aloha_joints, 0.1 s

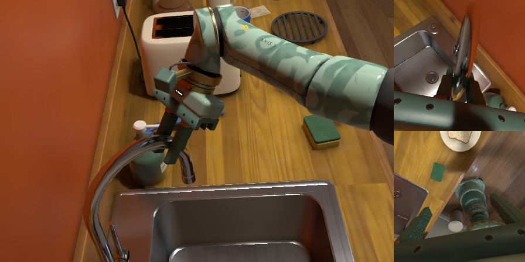R joints 118 -3 -102 77 -93 102 -135, 405 76 387, 0 0 -100, 0 -100 0, 110. L joints 102 71 -104 75 92 -103 -58, 464 653 308, 7 57 -82, 99 -12 1, 23. Torso joints 510. Camera 25 958 867, 54 -47 -70, -71 -70 -8
[1.774, 1.232, -1.814, 1.313, 1.601, -1.799, -1.006, 0.21, 2.057, -0.050, -1.774, 1.350, -1.618, 1.772, -2.365, 1.00, 0.510]

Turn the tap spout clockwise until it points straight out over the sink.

[1.783, 1.377, -1.790, 1.476, 1.539, -1.730, -1.157, 0.00, 2.058, -0.052, -1.774, 1.349, -1.618, 1.772, -2.365, 1.00, 0.510]
